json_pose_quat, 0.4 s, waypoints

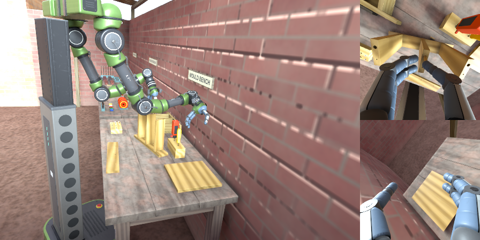R 474 -494 321, -65 -49 -58, -35 87 -35, 94, tips 0 -56 145, 12 55 147, -12 55 147. L 503 -25 295, 0 0 -100, -1 -100 0, 8, tips 0 13 146, 12 -12 147, -12 -12 146. Base. Camera -457 -1317 745, 66 68 -31, 73 -67 8
{"right": {"position": [0.474, -0.494, 0.321], "rotation": [0.395, 0.093, -0.883, 0.238], "gripper": 0.094, "thumb": [0.000, -0.056, 0.145], "index": [0.012, 0.055, 0.147], "middle": [-0.012, 0.055, 0.147]}, "left": {"position": [0.503, -0.025, 0.295], "rotation": [0.001, 1.000, -0.004, 0.000], "gripper": 0.008, "thumb": [0.000, 0.013, 0.146], "index": [0.012, -0.012, 0.147], "middle": [-0.012, -0.012, 0.146]}, "base": [0.000, 0.000, 0.000]}

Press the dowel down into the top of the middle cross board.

{"right": {"position": [0.473, -0.494, 0.321], "thumb": [0.000, -0.057, 0.146]}, "left": {"position": [0.502, -0.025, 0.278], "rotation": [0.004, 1.000, -0.004, -0.003], "thumb": [0.000, 0.013, 0.145]}}
